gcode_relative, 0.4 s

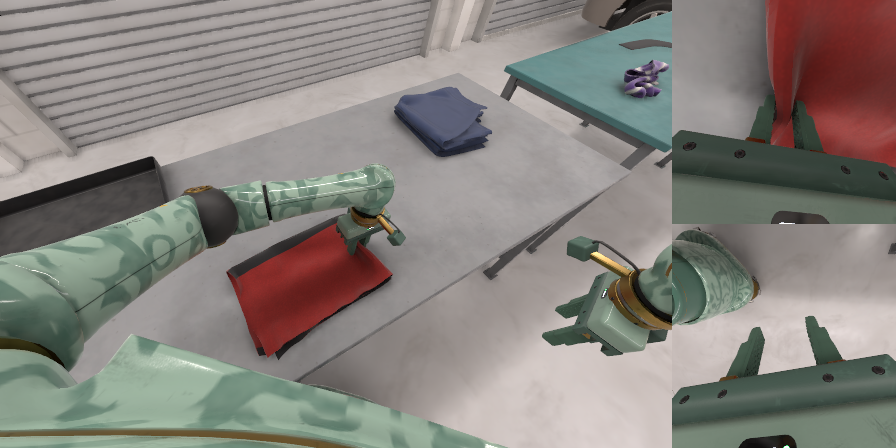R 336 -311 931, 4 8 -100, 86 -51 -1, 50. L 467 50 814, -7 8 -99, -68 73 11, 22. Base. Head 14 54. Camera 131 17 1378, 57 14 -81, 25 -97 0

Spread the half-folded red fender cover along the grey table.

T2 G91 G1 X-2.7 Y2.1 Z0.6 A1.5 B1.2 C0.0 S14.6
